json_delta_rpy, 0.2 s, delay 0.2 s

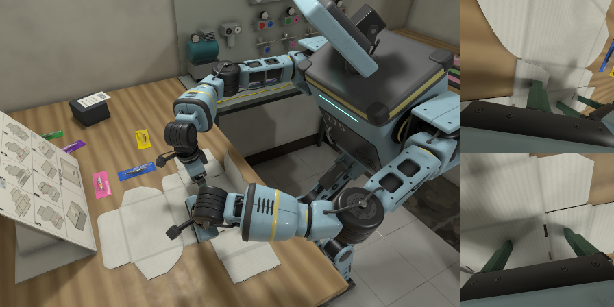R 598 -97 836, -20 0 -98, -2 -100 0, 104. L 676 61 845, 6 -49 -87, -5 -87 49, 0. Base. Camera 826 595 1550, -34 -69 -63, -90 44 -1

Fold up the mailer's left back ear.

{"right": {"grip": 0.95}, "left": {"position": {"x": 0.5, "y": 7.9, "z": 12.3}, "rotation": {"roll": 4.9, "pitch": -0.5, "yaw": 0.2}}}
